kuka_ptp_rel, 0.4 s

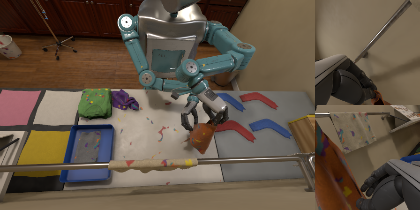R joints 65 -17 -80 69 -27 -102 157, 587 105 227, 90 27 -34, 34 -93 17, 15, tips 15 30 124, 21 60 125, 5 60 125. L joints 116 9 -92 80 35 -113 93, 629 128 423, 44 39 -81, -60 -54 -58, 0, tips 12 -41 124, 21 -46 124, 6 -49 126. Torso joints 300. Base. Camera 799 -144 905, -45 9 -89, 3 100 9

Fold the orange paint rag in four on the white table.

R: GRIP(3.2)
R: SET_thumb({thumb_x 0.2, thumb_y 4.5, thumb_z 0.0})
R: SET_index({index_x 0.0, index_y -5.2, index_z 0.1})
R: SET_middle({middle_x 0.0, middle_y -4.8, middle_z 0.1})
